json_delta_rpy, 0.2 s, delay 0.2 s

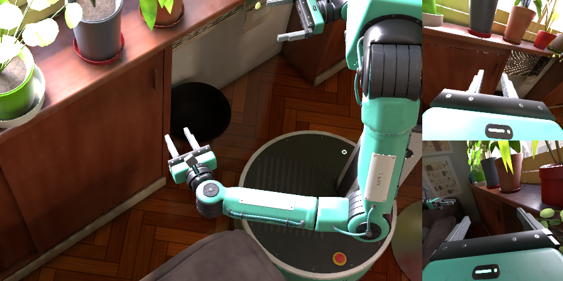R 276 -176 1012, 94 34 -7, 34 -94 0, 110. L 490 206 966, 51 -84 -18, -85 -53 6, 41. Camera 400 1067 2548, 0 -48 -88, -99 -13 7

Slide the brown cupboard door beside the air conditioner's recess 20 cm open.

{"left": {"position": {"x": 7.7, "y": -39.4, "z": -20.7}, "rotation": {"roll": 2.6, "pitch": 2.0, "yaw": 2.1}}}
